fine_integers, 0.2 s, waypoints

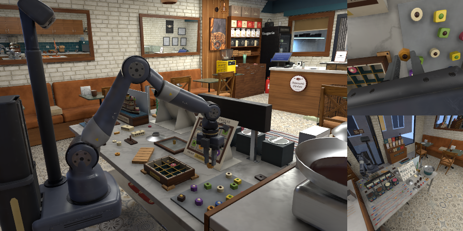R 550 -105 94, 0 0 -100, 37 -93 1, 25. Base. Camera 19 -913 561, 40 88 -26, 91 -42 -3
54952,-10535,9437,30793,5939,51,2511,0,0,0

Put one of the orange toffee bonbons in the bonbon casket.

52915,-7549,9375,31212,3362,40,2411,12,-22,1
